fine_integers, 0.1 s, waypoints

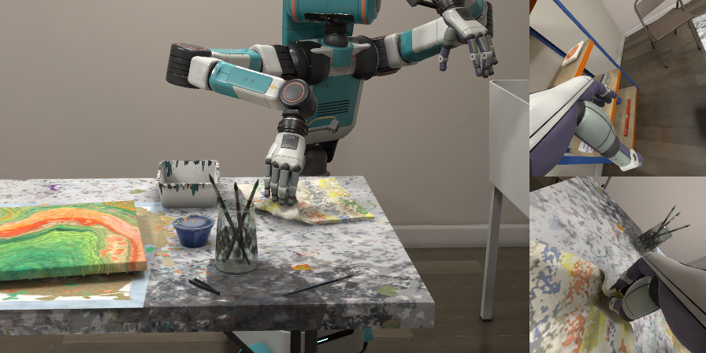R 575 -499 801, -5 -10 -99, 73 -68 3, 1, tips 15 41 121, 21 57 122, 4 57 122, -12 52 120, -27 74 108. L 638 -66 1046, 0 0 -100, -100 0 0, 93, tips 15 10 122, 21 -103 119, 4 -105 123, -13 -106 119, -28 -102 98. Camera 2006 -1547 1355, -79 55 -27, 57 82 0
57519,-49878,80124,28107,12217,-1410,100,1511,4075,12115,2145,5655,12153,406,5695,12221,-1225,5170,11962,-2727,7374,10769,63788,-6600,104640,22244,-22167,-24,9310,1502,968,12204,2124,-10342,11905,399,-10495,12289,-1253,-10559,11938,-2836,-10153,9841

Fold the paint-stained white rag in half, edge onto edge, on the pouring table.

58688,-51731,81155,28284,12019,-614,0,1511,3975,12115,2117,5302,12064,409,5605,12290,-1228,5155,11960,-2706,7389,10765,63685,-6486,104690,22221,-22202,-6,9310,1502,968,12204,2124,-10342,11905,399,-10495,12289,-1253,-10559,11938,-2836,-10153,9841
